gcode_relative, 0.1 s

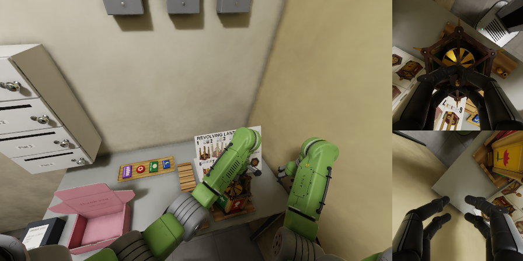R 461 -410 224, 12 -6 -99, 49 87 0, 26, tips 18 -21 147, 18 21 147, -18 20 146, -18 -21 146. L 479 -177 225, 0 -3 -100, -69 72 -2, 0, tips 19 4 146, 18 -7 146, -18 -6 145, -18 5 145. Base. Camera 117 0 841, 74 2 -67, 2 -100 0

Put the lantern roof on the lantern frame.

T2 G91 G1 X0.0 Y-0.1 Z0.5
T2 M100 (thumb) 0.0 12.5 4.0
T2 M100 (index) 0.0 -14.0 5.5
T2 M100 (middle) 0.0 -12.5 5.0
T2 M100 (ring) 0.0 13.0 5.5
